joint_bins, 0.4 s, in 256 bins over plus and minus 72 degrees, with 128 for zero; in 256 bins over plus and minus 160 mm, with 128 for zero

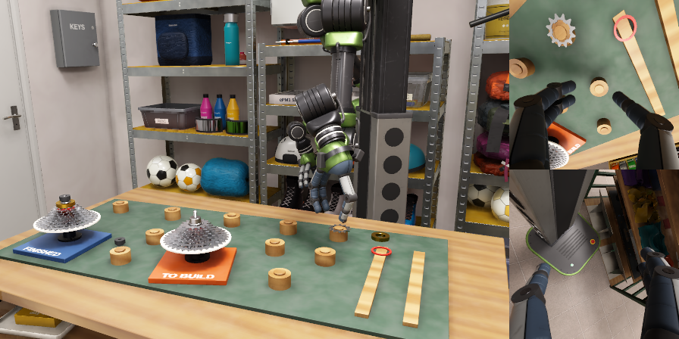R joints 2 -48 121 0 -100 -62, 91 -143 844, -4 56 -82, 63 65 42, 126, tips 0 -75 146, 12 74 147, -12 74 147. L joints 66 2 120 -29 -93 -139, 199 615 1020, 1 -1 -100, -44 90 -2, 54, tips 0 36 146, 12 -34 146, -12 -35 147. Torso joints 728. Base. Camera 427 1541 1352, -6 -97 -24, -100 7 -2

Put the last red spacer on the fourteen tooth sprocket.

128 128 128 128 128 128 255 128 128 128 128 128 128 128 128 128 146 123 123 124 132 139 107 128 128 128 128 128 128 128 128 128 128 128 128 128
